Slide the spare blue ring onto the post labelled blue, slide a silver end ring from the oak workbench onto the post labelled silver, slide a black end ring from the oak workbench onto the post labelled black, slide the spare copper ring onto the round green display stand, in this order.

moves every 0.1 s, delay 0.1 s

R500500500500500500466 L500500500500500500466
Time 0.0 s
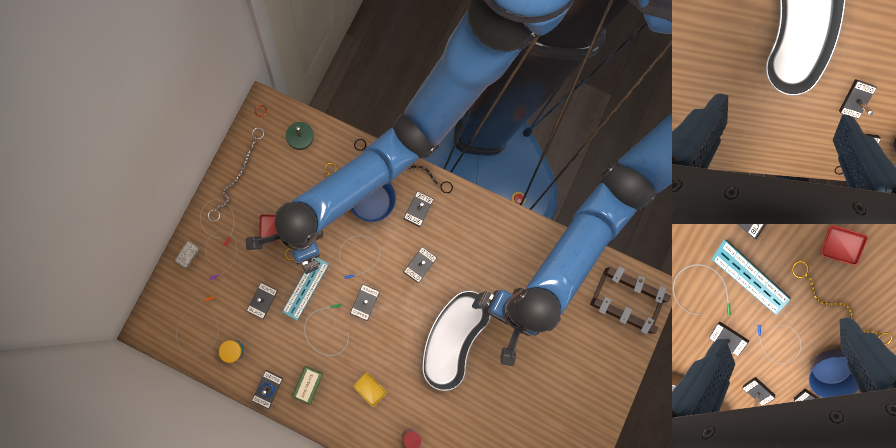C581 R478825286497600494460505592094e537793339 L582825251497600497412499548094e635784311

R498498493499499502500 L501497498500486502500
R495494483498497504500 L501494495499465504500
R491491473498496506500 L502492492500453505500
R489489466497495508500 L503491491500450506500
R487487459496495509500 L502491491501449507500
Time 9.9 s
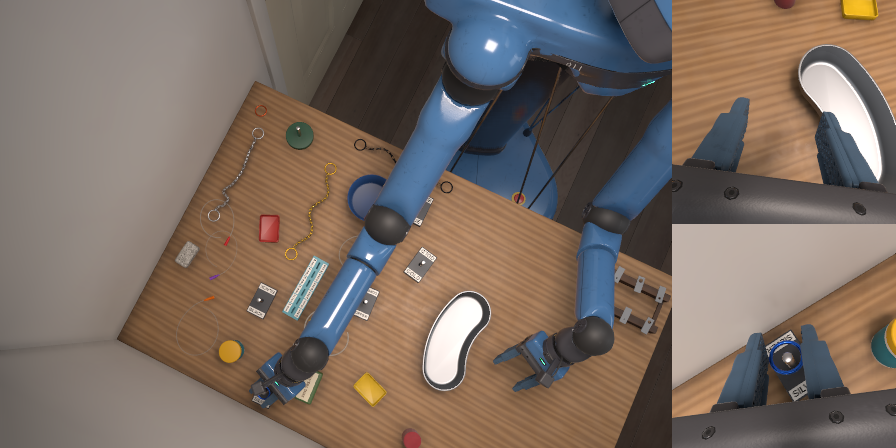C581 R453860204447572455435499576031e524824299 L591848219447576463443500582060e649843305

hold
hold
hold
R508492506500501499500
R518485513
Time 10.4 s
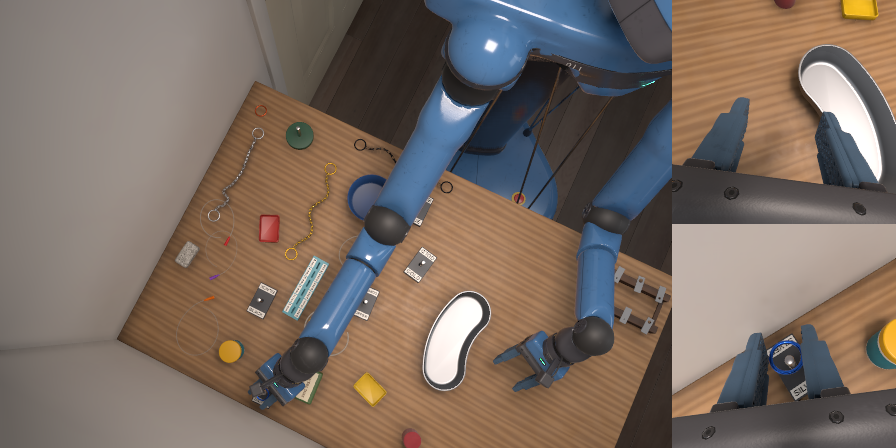C581 R453856205447572455435500576031e524823299 L591849219447576463443500582060e649843305

R527484519501501499500
R533485523
R538489526
R540494528501501499500
R541498530
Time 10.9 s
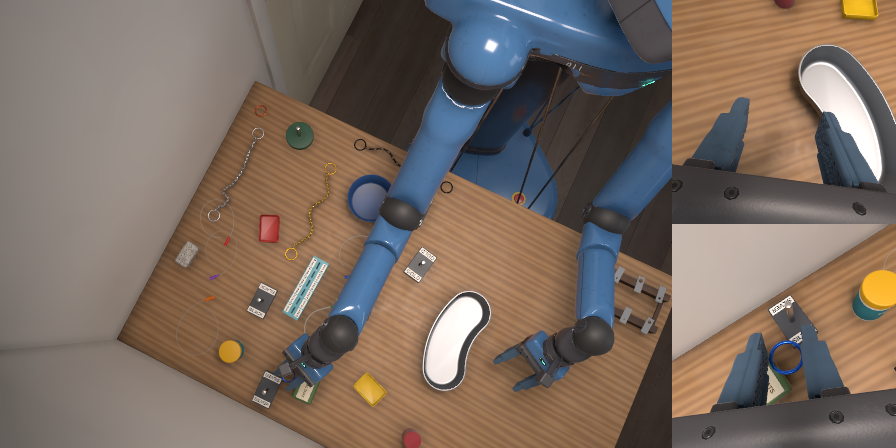C581 R470849217448573456436500577031e533835307 L591849219447576463443500582060e649843305

R541500530501501499500
R541501529
R541501529501500499500
R541501529
R541500529501500499500
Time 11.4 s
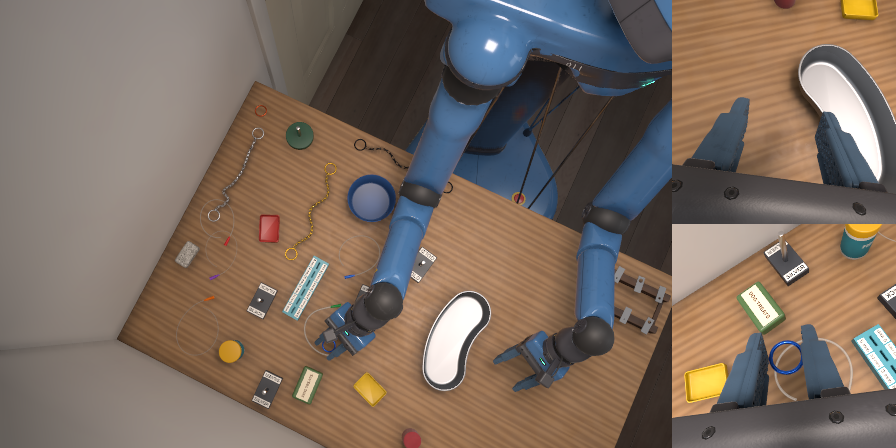C581 R493848234449574457436500577031e545846321 L591848219447576463443500582060e649843305

R542501529502499498500
R542501529502498498500
R541501529501498499500
R541502529501498499500
R542504529501497499500
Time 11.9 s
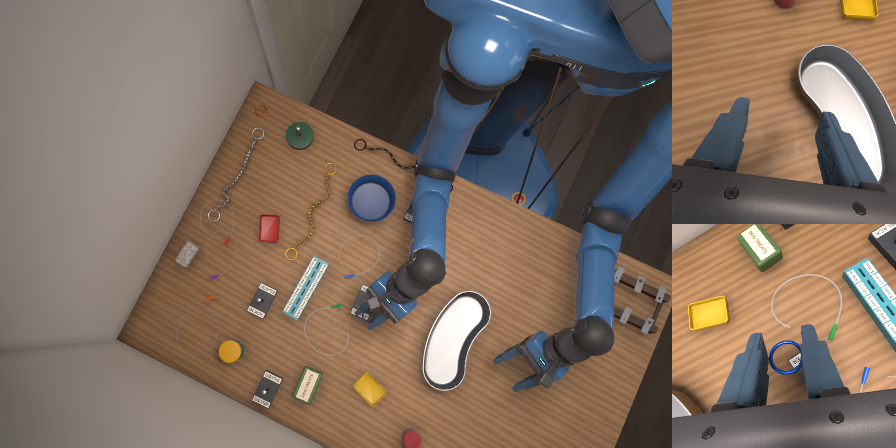C581 R515848250451576457434500575031e555853335 L591849219447576463443500582060e649843305

R541505529501496499500
R539506528501496499500
R537508526501496499500
R532508522501496499500
R525506517501496499500
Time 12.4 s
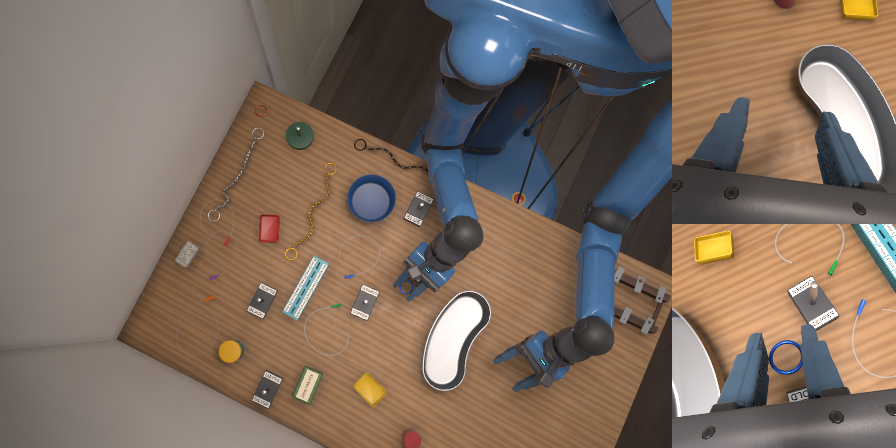C581 R537852266455577455429500570031e560856353 L591848219447576463443500582060e649843305

R514504510
R504502503
hold
hold
B499500499
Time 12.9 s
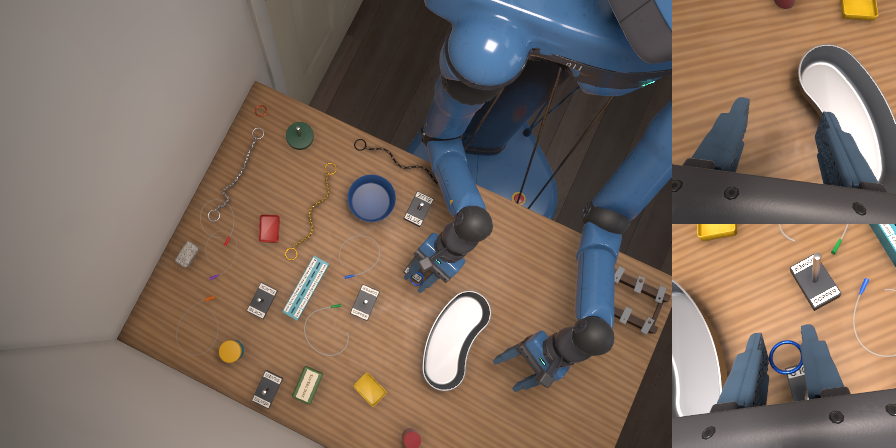C581 R541853269457578454427500568031e560856359 L591849219447576463443500582060e649843305

B492504495
B480510486
B467516477
B458520470
B452523467
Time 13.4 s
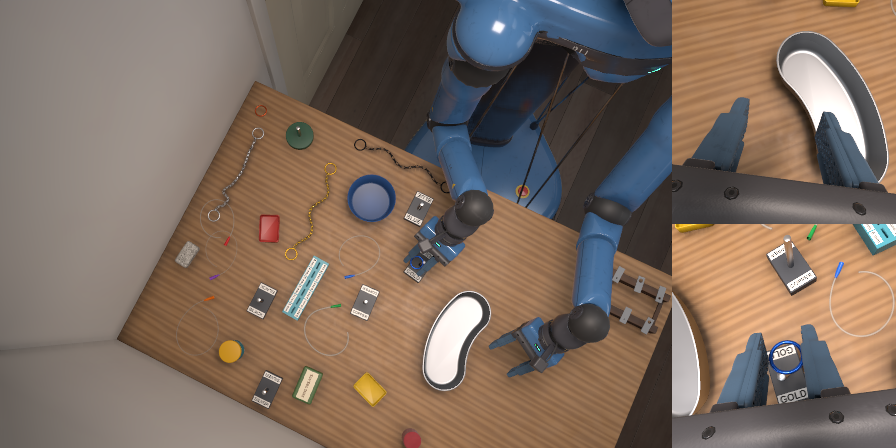C581 R542854282455578457431500572031e564856369 L589849229445576466447500585060e651843311

B451524466
B456522468
B465517474
B476511483
B490505492
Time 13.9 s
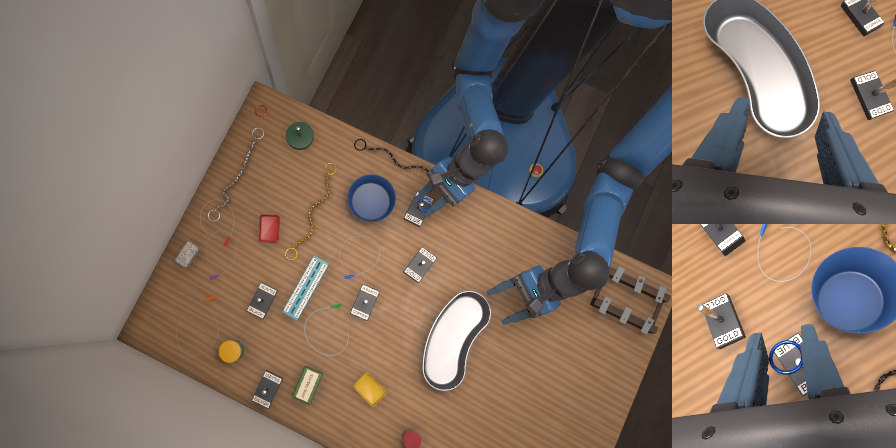C581 R547852315450578461439500579031e579856399 L587848257441576472457500591060e658843331

hold
hold
hold
hold
hold
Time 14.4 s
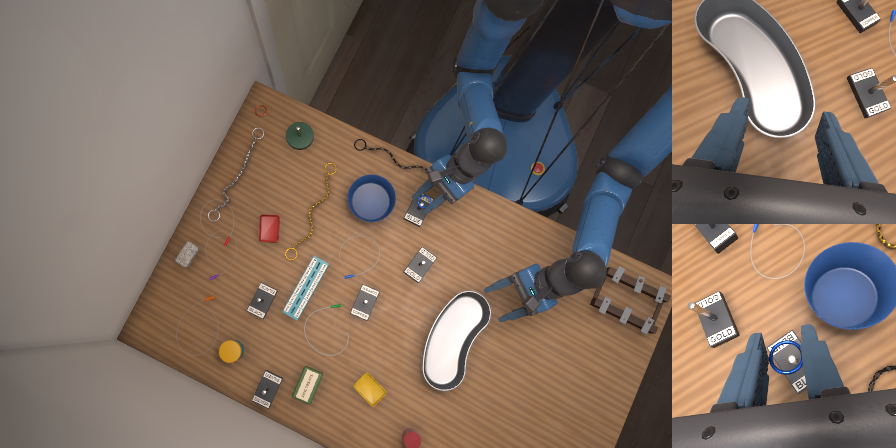C581 R546853315450578462440500580031e581856401 L586849257441576473458500591060e659843332

hold
hold
hold
hold
R500508501
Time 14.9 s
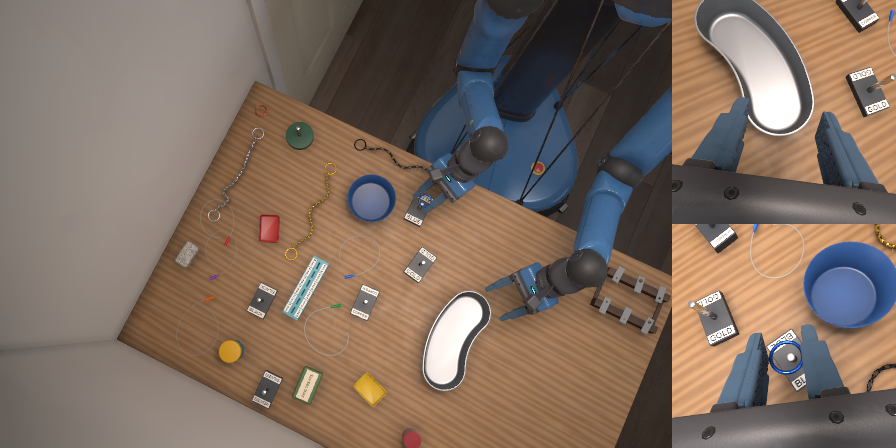C581 R547853316450578462440500580031e581856401 L587849257441576473458500591060e659843332

R500518501
R500525500
R499529499
R499529500
R500526500
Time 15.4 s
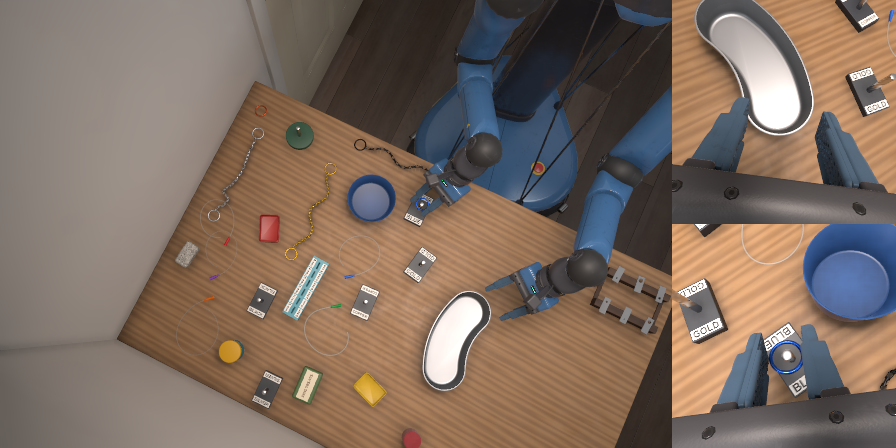C581 R546865316450578462440500580031e581856408 L587848258441576473458500591060e659843332

R500522500
R500518500
R500514501
R500509500
R500505500
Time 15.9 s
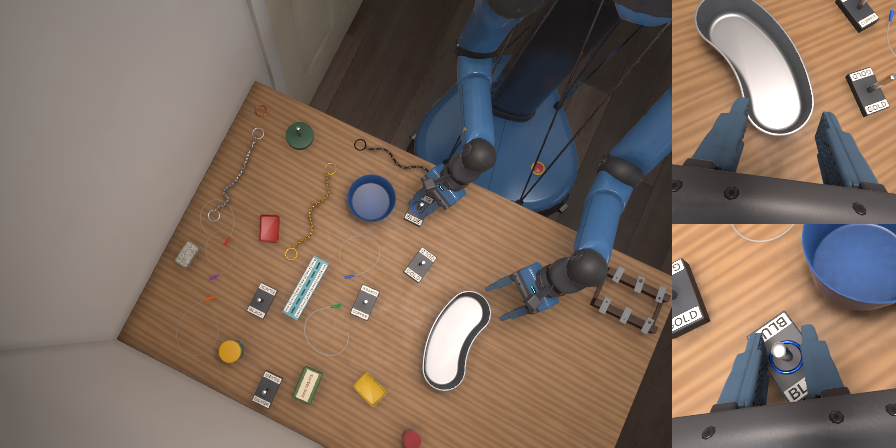C581 R546876316450578462440500580031e582855413 L587848257441576473458500591060e659843332

hold
hold
R500500500500500500515
hold
hold
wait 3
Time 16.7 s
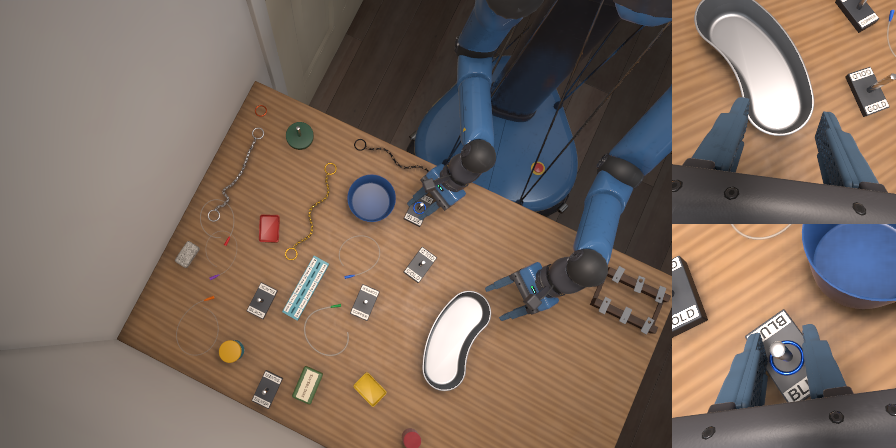C581 R546877316450578462440500580041e582855414 L587848258441576473458500591060e659843332

hold
hold
R500487500 L491501506500506500500
R500474500 L482502513500513500500
R500465500500499500500 L479503515500515500500
R498460501501498499500 L478503515500516501500
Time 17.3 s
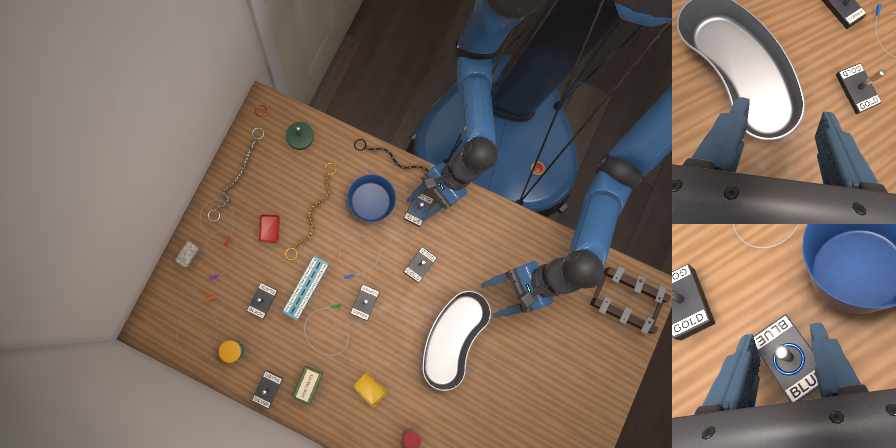C581 R546871316450578462440500580046e581855412 L583849260439576479467500594060e658842332

R493460504502498498500 L478503516500516501500
R488463507502498498500 L478503516500516500500
R483474510501500499500 L477503516500516500500
R481485511501502499500 L478503516500516501500
R487493507 L478503517500516501500
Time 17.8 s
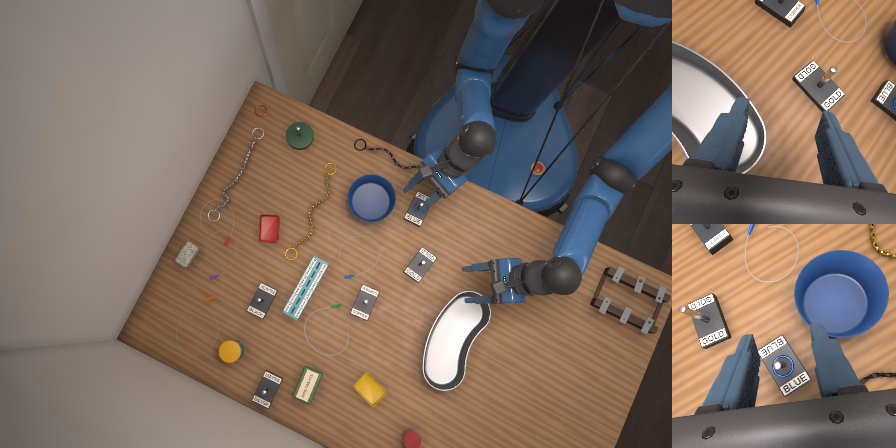C581 R541851318453580462437500578046e581856401 L570851268435576498498500600060e652838329

L478503516500516500500
L480503515500515500500
L482502514500513501500
L490501508500508501500
L497500503
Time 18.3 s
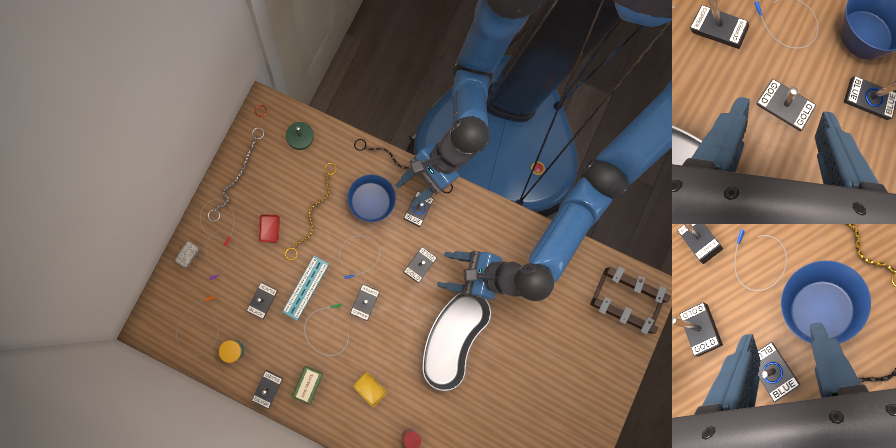C581 R538850320453580463439500579046e580856399 L558853277436575517527500596060e645832325

hold
hold
hold
B502499495
B505498485
B508496475
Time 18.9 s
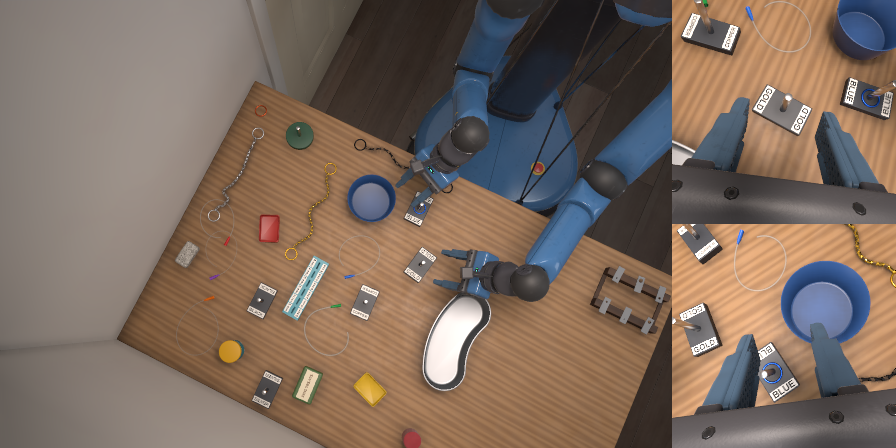C581 R537850321453580464439500579046e580856400 L556853278436575519529501596060e644832325

B512494466
B515493457
B517491448
B520490441
B522489435
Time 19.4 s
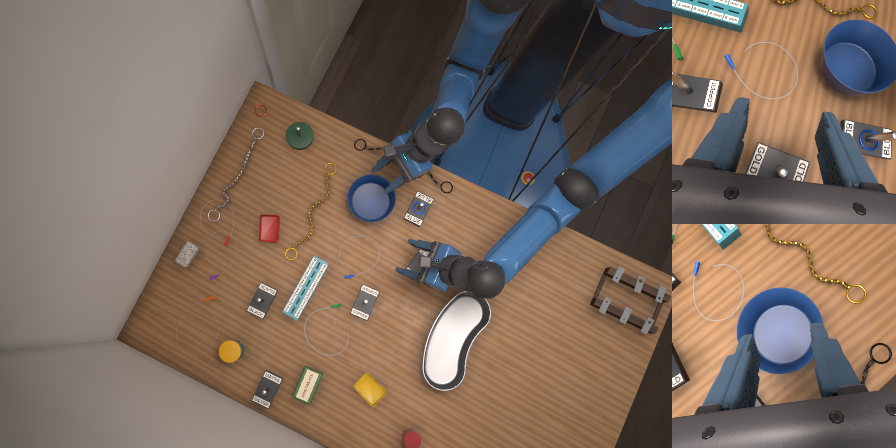C581 R521850330448580471451500587046e574856403 L533853285440575528543500590060e626832319

L499500500 B523488430
B524487425
B525487423
R500500501 B526486423
B526486423
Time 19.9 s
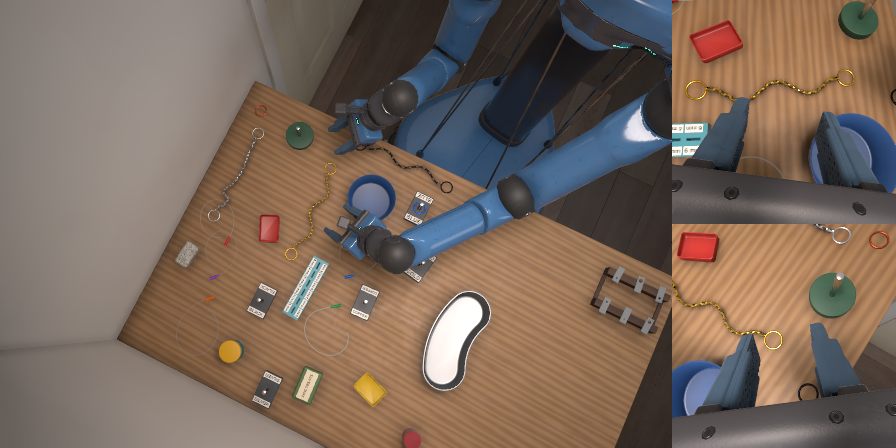C581 R494850355442580486477500597046e565856410 L493853308450575544566500575060e592832315

B525487425
B523488428
B522488433
B521489439
B519491445
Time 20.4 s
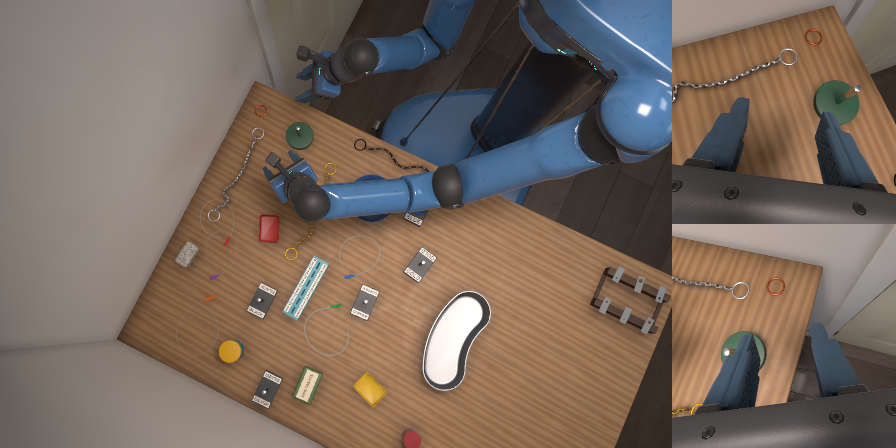C581 R474850388440580503505500600046e558856420 L460853343464575556585500553060e557832322

B515493453
B512494462
L502499500500500500500 B510495472
B507497481
hold
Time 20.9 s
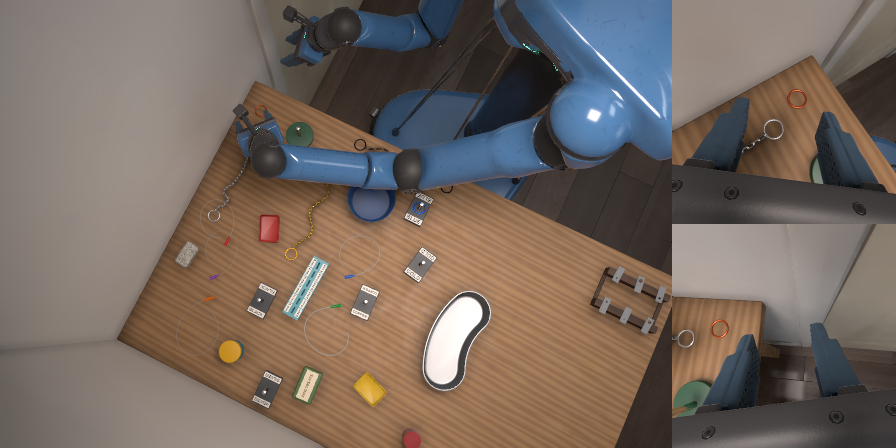C581 R467850409442580513522500598046e555856427 L446853368474575561592500538060e538831330

hold
hold
hold
hold
L499500500
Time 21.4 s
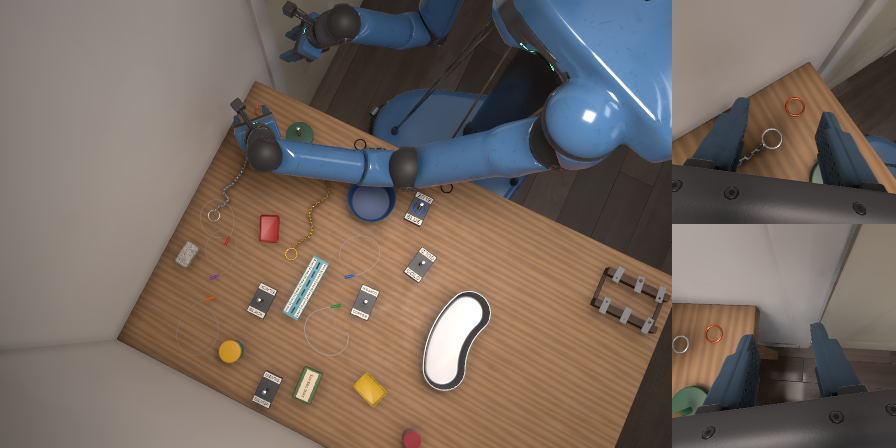C581 R467850411442580514523500597046e555856427 L445853369475575562593500537060e536831331

hold
hold
hold
L500511500500500500486
L499524501
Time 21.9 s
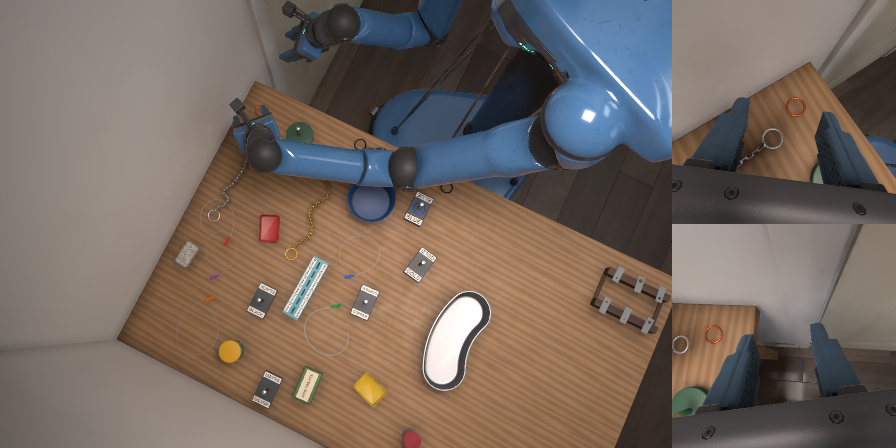C581 R466850411442580514523500597046e555856427 L445853369475575562593500537060e536831331

L499533502
L499535501
L500533501
L500529501
L500524500
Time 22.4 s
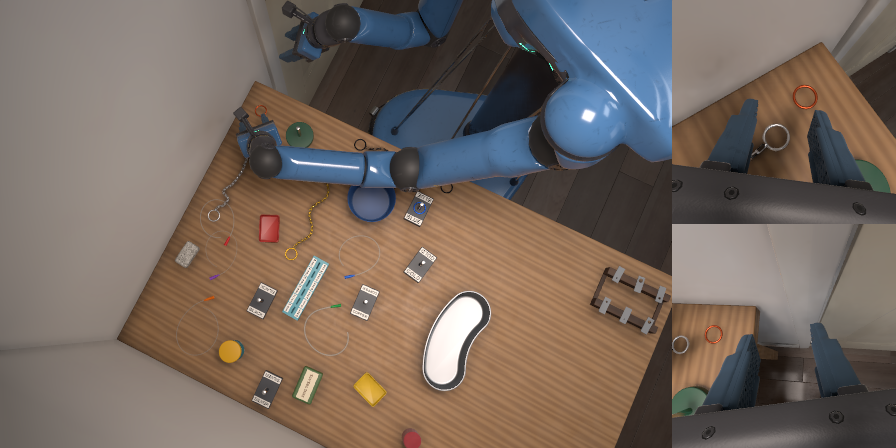C581 R466850411442580514523500597046e555856427 L444870370476575562593500537046e538833331

L499520500
L499515500
L500510500
L501505500
hold
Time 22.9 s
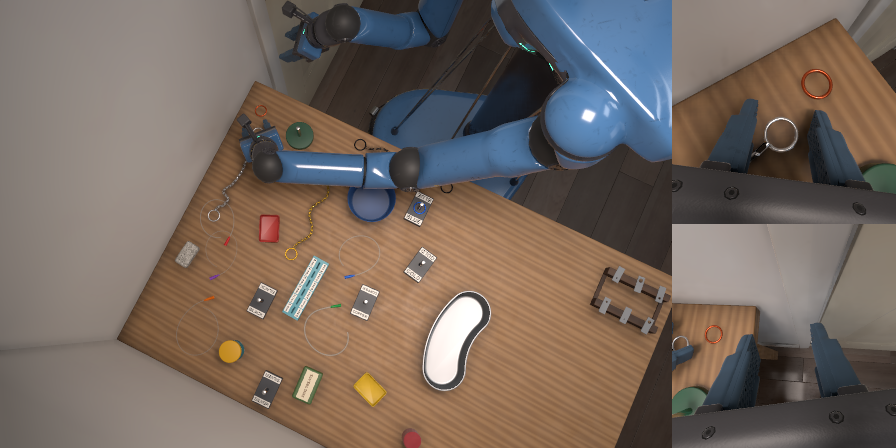C581 R466850411442580514523500597046e555856427 L444881370475575562593500537046e538833331

hold
L500500500500500500473
hold
hold
hold
hold
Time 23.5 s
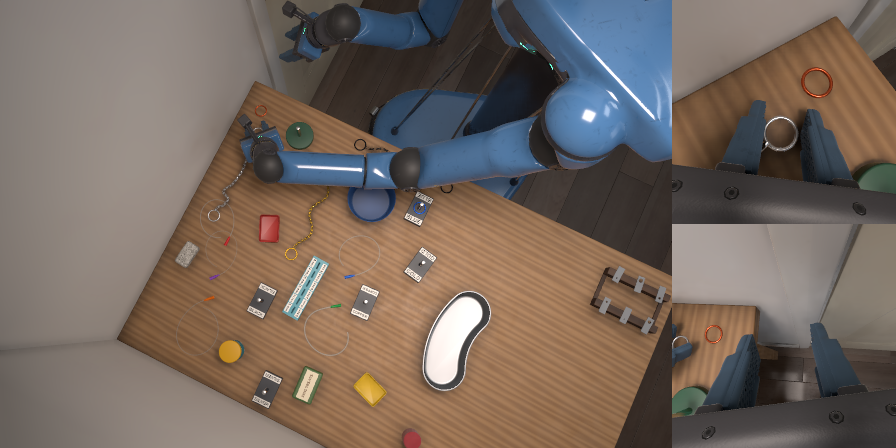C581 R466850411442580514523500597046e555856427 L444881370475575562593500537032e539834331

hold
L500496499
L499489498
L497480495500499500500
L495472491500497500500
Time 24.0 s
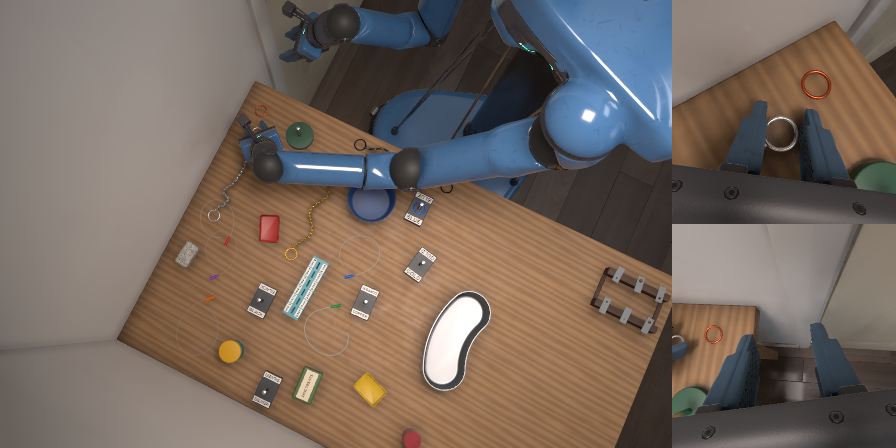C581 R466850411442580514523500597046e555856427 L444878369475575561593500537031e539834331

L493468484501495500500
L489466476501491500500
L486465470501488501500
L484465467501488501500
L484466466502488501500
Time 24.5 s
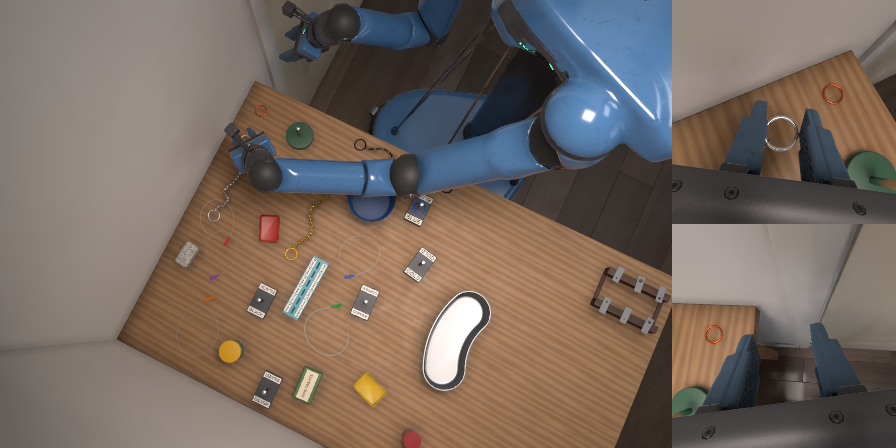C581 R466850411442580514523500597046e555856427 L438859357465574558586501552031e538833327

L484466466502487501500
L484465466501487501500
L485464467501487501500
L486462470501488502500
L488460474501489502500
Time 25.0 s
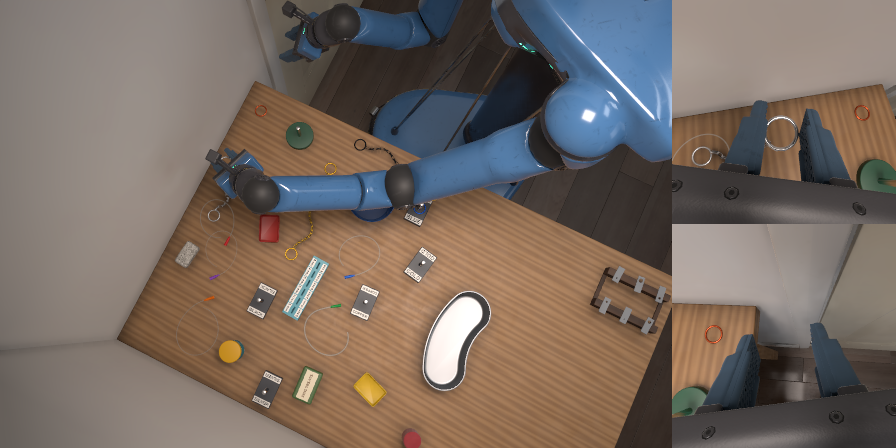C581 R466850411442580514523500597046e555856427 L430840338450571549570500571031e533828320

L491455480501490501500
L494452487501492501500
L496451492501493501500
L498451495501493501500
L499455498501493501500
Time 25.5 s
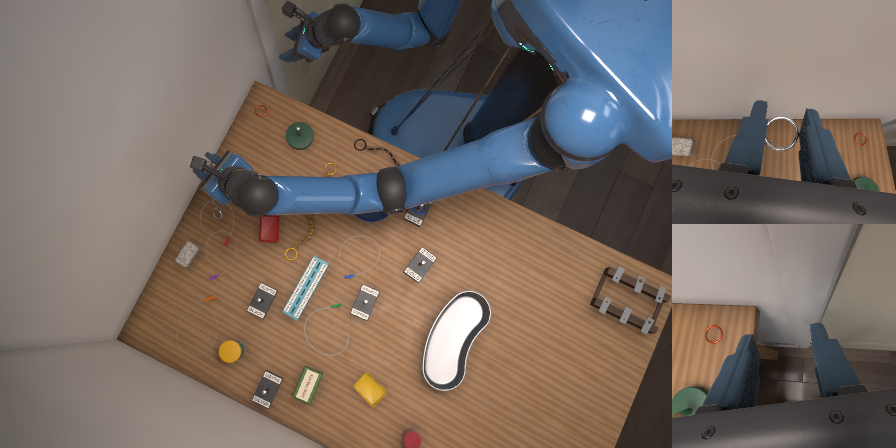C581 R466850411442580514523500597046e555856427 L426814329441569541557500582031e527820316

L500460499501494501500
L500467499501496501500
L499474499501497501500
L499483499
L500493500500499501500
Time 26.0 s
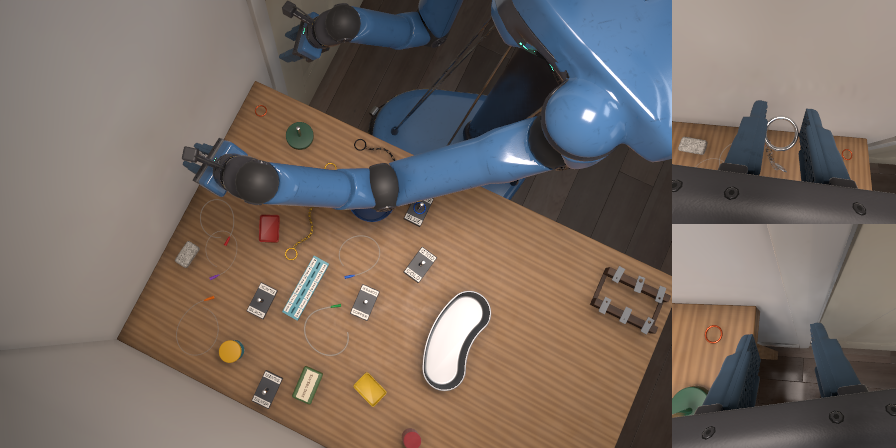C581 R466850411442580514523500597046e555856427 L426795328436567537550500587031e521811316

hold
L500500500
hold
hold
hold
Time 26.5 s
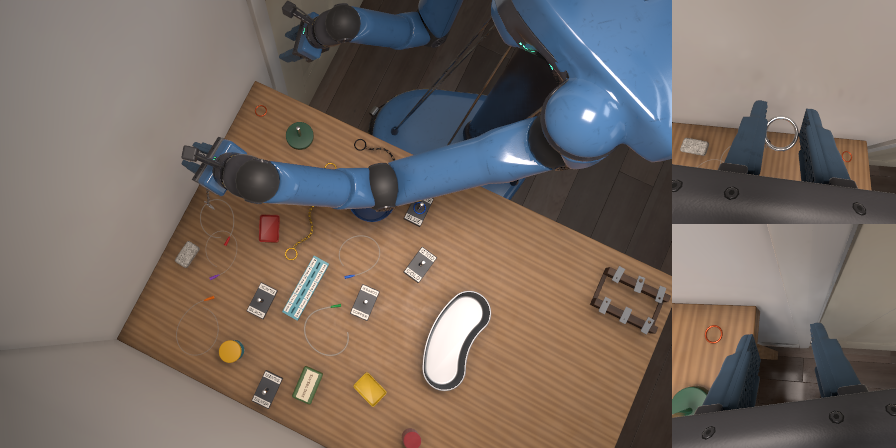C581 R466850411442580514523500597046e555856427 L426794328435567537549500587031e521811316

hold
hold
hold
hold
hold
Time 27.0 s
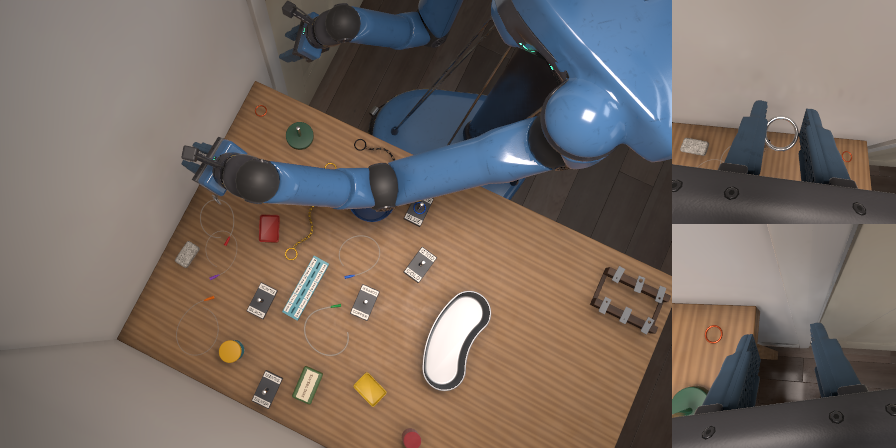C581 R466850411442580514523500597046e555856427 L426794328435567537549500587031e521811316

hold
hold
hold
hold
hold
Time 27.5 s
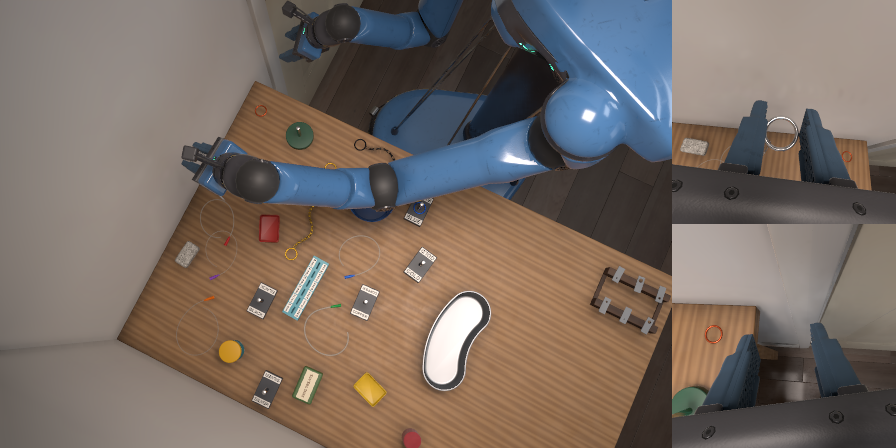C581 R466850411442580514523500597046e555856427 L426794328435567537549500587031e521811316

hold
hold
hold
hold
hold
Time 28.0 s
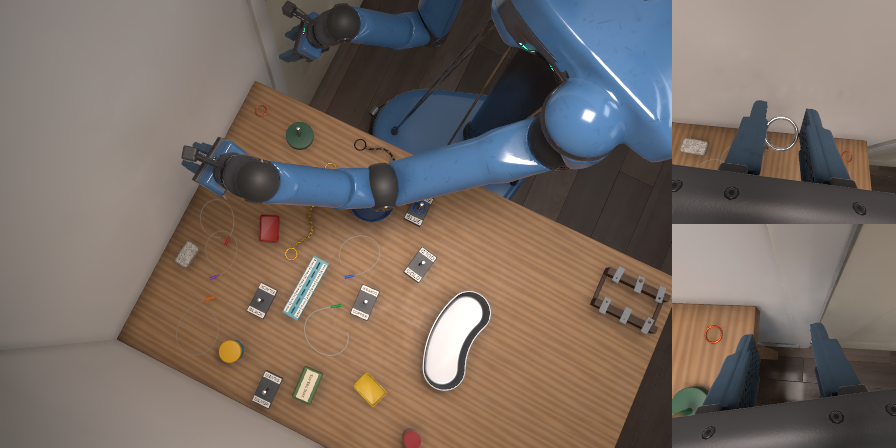C581 R466850411442580514523500597046e555856427 L426794328435567537549500587031e521811316

hold
hold
hold
hold
hold
L504499489500498500500
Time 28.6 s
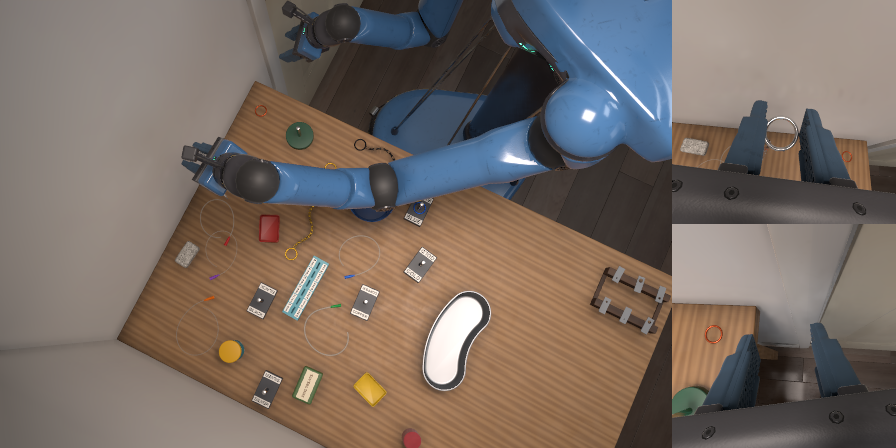C581 R466850411442580514523500597046e555856427 L426794328435567537549500587031e521811316

L507498478500495499500
L509497474500494499500
L511497473500494500500
L514496466500493500500
L516495459500491499500
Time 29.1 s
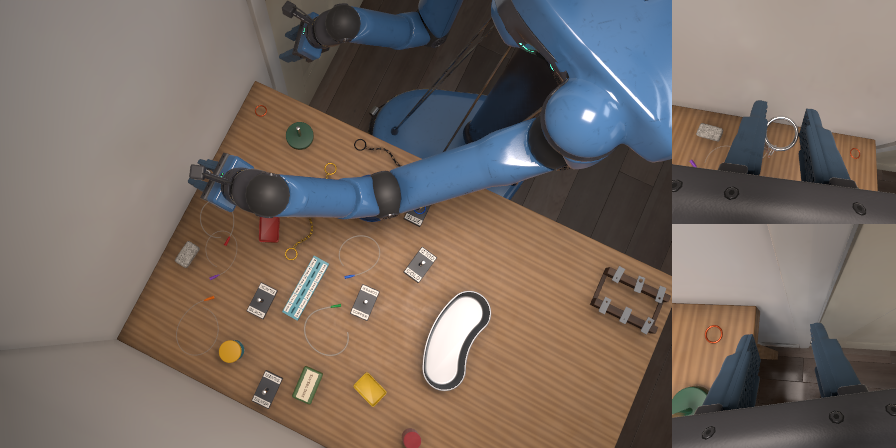C581 R466850411442580514523500597046e555856427 L430793317433567531542500591031e523813311

L519495453499489499500
L521495450499488500500
L523495450500488500500
L524495451500488499500
L523495451500488499500
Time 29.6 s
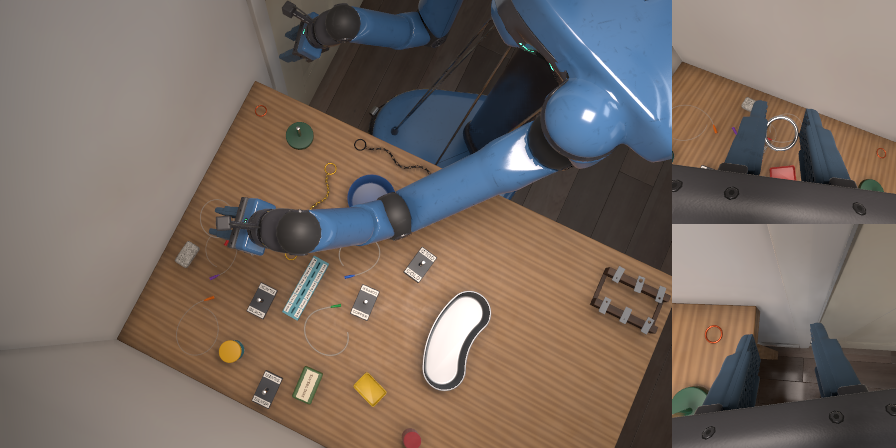C581 R466850411442580514523500597046e555856427 L442791292428567516522500598031e528815300

L523496451500488499500
L522499451500488499500
L520504452500488499500
L516510454499489499500
L512516457499490499500
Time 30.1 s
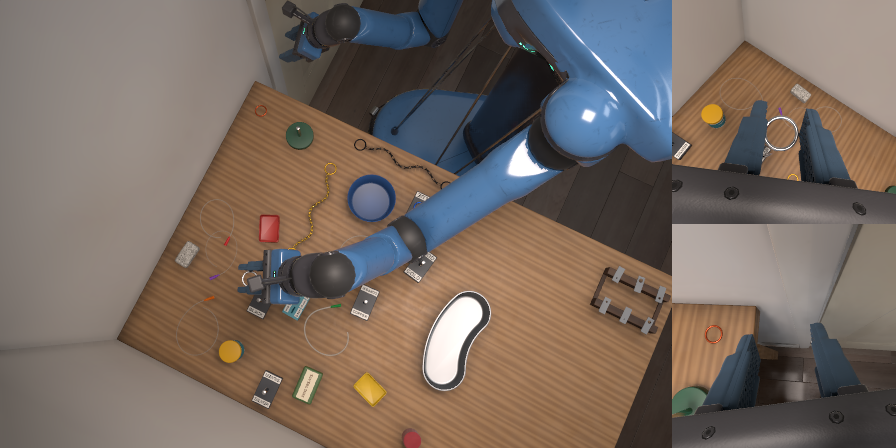C581 R466850411442580514523500597046e555856427 L455790265427569500499499600031e535816288

L509522459500490499500
L506527460500490499500
L501532463500491499500
L498538467500492499500
L496542469500493499500
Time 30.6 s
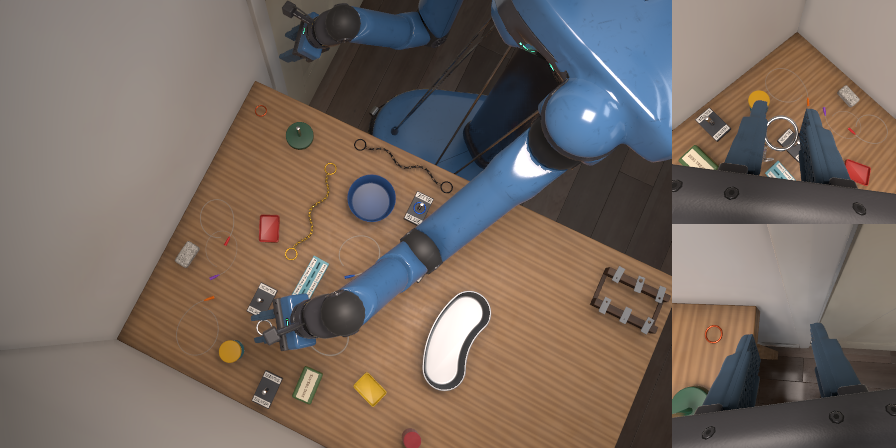C581 R466850411442580514523500597046e555856427 L459804242430570487481499598031e542821284

L494544470499494499500
L493544470499494500500
L493544471500494500500
L493543471500494499500
L493542471500494499500
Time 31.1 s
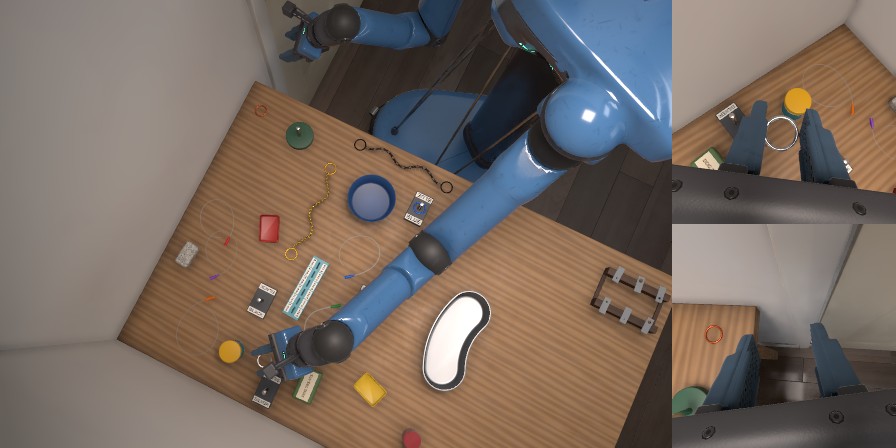C581 R466850411442580514523500597046e555856427 L456828224433571479469499595031e547825283

L494539473500495500500
L495535475499495500500
L495529479499496500500
L496523484500497500500
L496518487500497500500
